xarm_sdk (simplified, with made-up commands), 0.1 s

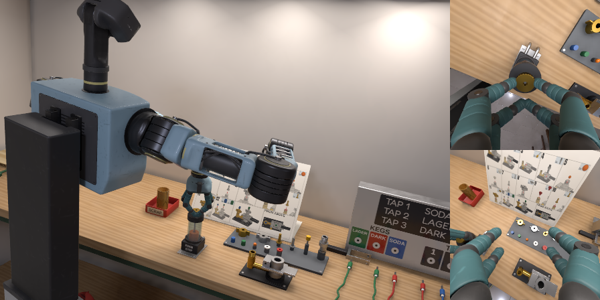R 522 -273 1135, 48 42 -77, 65 -76 0, 72, tips 19 -44 131, 19 44 131, -19 44 131, -19 -44 131. L 396 -104 1015, 0 0 -100, 65 -76 0, 22, tips 18 19 129, 19 -19 130, -19 -5 126, -19 5 126. Base. Camera -719 -968 1730, 78 54 -33, 60 -79 11
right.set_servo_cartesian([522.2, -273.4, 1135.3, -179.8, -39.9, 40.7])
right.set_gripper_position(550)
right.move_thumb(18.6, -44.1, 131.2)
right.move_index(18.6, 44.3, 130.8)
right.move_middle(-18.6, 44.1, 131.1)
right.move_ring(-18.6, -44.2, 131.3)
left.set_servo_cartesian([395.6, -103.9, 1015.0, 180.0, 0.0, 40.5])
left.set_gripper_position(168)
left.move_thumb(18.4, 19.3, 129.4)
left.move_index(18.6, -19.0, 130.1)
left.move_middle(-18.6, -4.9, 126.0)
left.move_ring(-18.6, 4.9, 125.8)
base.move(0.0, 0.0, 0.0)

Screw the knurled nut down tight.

right.set_servo_cartesian([522.1, -273.9, 1135.4, -179.7, -39.9, 40.7])
right.set_gripper_position(546)
right.move_thumb(18.6, -43.9, 131.2)
right.move_index(18.6, 44.4, 130.7)
right.move_middle(-18.6, 44.0, 131.1)
right.move_ring(-18.6, -44.7, 130.6)
left.set_servo_cartesian([393.7, -102.1, 1015.4, 180.0, 0.0, 31.0])
left.set_gripper_position(101)
left.move_thumb(18.4, 20.3, 129.4)
left.move_index(18.6, -20.0, 130.1)
left.move_middle(-18.6, -5.9, 126.0)
left.move_ring(-18.6, 5.9, 125.8)
base.move(-0.2, 0.0, 0.0)
